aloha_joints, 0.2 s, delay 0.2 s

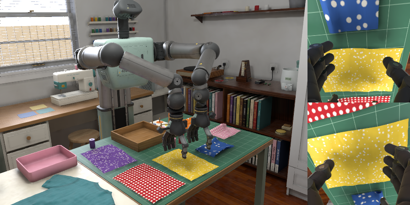R joints 100 9 -122 81 -61 15 -15, 571 -54 78, -1 0 -100, -100 3 1, 89, tips 0 -54 145, 23 52 147, 0 52 147, -23 52 147. L joints 94 17 -111 81 -70 6 -28, 576 90 79, 0 -1 -100, 100 -4 0, 88, tips 0 54 145, 23 -52 147, 0 -52 147, -23 -52 147. Torso joints 754. Base. Camera 1460 -779 624, -79 55 -27, 57 82 -4
[1.636, 0.301, -1.935, 1.420, -1.228, 0.108, -0.482, 0.70, 0.000, 0.054, 0.145, 0.023, -0.052, 0.147, 0.000, -0.052, 0.147, -0.023, -0.052, 0.147, 1.748, 0.153, -2.138, 1.408, -1.066, 0.259, -0.265, 0.71, 0.000, -0.054, 0.145, 0.023, 0.052, 0.147, 0.000, 0.052, 0.147, -0.023, 0.052, 0.147, 0.754, 0.000, 0.000, 0.000]

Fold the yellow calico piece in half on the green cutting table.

[1.618, 0.286, -1.923, 1.426, -1.231, 0.090, -0.419, 0.71, 0.000, 0.054, 0.145, 0.023, -0.052, 0.147, 0.000, -0.052, 0.147, -0.023, -0.052, 0.147, 1.746, 0.169, -2.155, 1.427, -1.050, 0.244, -0.307, 0.71, 0.000, -0.055, 0.145, 0.023, 0.053, 0.147, 0.000, 0.053, 0.147, -0.023, 0.053, 0.147, 0.754, 0.000, 0.000, 0.000]
